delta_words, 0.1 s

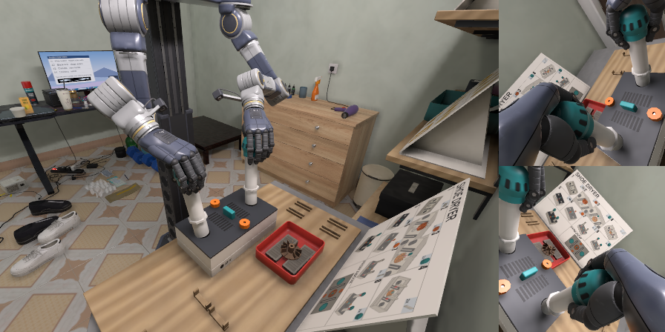R -126 306 460, 19 98 -7, 93 -20 -31, 28, tips 15 24 124, 22 66 126, 4 68 126, -12 61 122, -28 62 109. L 16 305 603, 2 98 -21, -17 21 96, 28, tips 16 -24 124, 21 -67 126, 4 -66 125, -12 -61 121, -28 -62 109. Base. Camera 529, 2 48 88, 100 -4 0

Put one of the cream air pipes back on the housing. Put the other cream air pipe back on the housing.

R right 4 down 2 tipleft 2 close 15t501521494i499487496m501492497r500501500l500500500 L down 3 near 3 tipaway 2 cw 1 close 15t502478494i499515496m500507498r500500500l500500500 B500500500
